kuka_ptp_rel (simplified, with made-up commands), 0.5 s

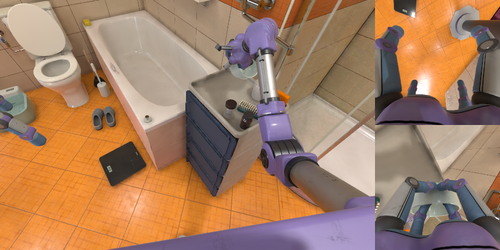R joints 40 10 84 41 -100 81, 827 -333 1056, 66 1 -75, 47 -79 40, 7, tips 0 -15 174, 12 -1 173, -1 12 173, -11 0 172. L joints 24 118 134 -89 109 -87, 329 363 1238, 0 0 -100, 0 -100 0, 195, tips 0 110 179, 110 0 179, 0 -110 179, -110 0 179. Camera 95 -11 1523, 62 -9 -78, -14 -99 0

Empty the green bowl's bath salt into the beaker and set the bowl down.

R: PTP_REL {A1 3.53, A2 -8.86, A3 -8.91, A4 -9.45, A5 -11.26, A6 -6.22}
R: GRIP(0.0)
R: SET_index({index_x -0.9, index_y 0.9, index_z -0.9})
R: SET_ring({ring_x -0.8, ring_y -0.3, ring_z 0.9})
